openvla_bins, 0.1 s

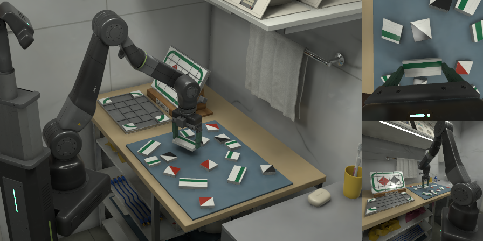R 21 76 2189, -1 87 50, 77 33 -54, 100. Base. Camera 1215, 2 -87 -50

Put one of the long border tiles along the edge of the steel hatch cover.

120 117 141 128 131 130 208 128 128 128
